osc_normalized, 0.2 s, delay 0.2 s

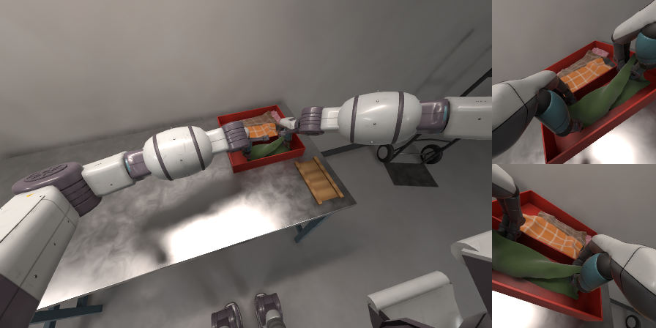R 670 -332 60, 2 0 -100, 100 -5 2, 0, tips 21 53 151, 28 70 155, 6 66 153. L 657 -151 58, -2 -18 -98, -99 11 0, 31, tips 22 -32 153, 30 -84 154, 6 -83 154. Base. Head -14 54. Camera 163 -18 673, 56 -14 -81, -25 -97 0

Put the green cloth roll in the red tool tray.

[0.000, 0.000, 0.000, 0.000, 0.000, 0.000, 1.00, 0.000, 0.000, 0.000, 0.000, 0.000, 0.000, 0.000, 0.000, 0.000, 0.000, 0.010, 0.006, 0.000, 0.000, 0.000, 0.48, 0.000, 0.000, 0.000, 0.000, 0.000, 0.000, 0.004, -0.002, 0.006, 0.000, 0.000, 0.000, 0.000, 0.000]
